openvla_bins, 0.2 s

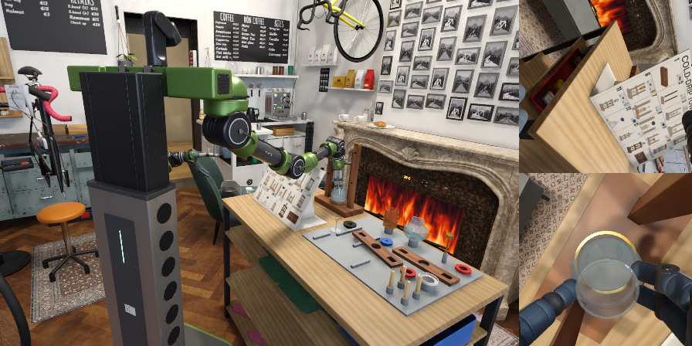R 423 59 1561, 13 96 24, -40 27 -88, 41, tips 0 -29 145, 12 29 147, -12 30 147. L -268 -45 1662, 88 33 33, 47 -69 -55, 126, tips 0 75 145, 12 -74 147, -12 -74 147. Base. Camera 657, 2 -95 -31

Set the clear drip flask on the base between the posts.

128 128 129 128 128 128 54 128 128 128 128 128 128 128 128 128 128 128 128 128 128 128 255 128 128 128 128 128 128 128 128 128 128 128 128
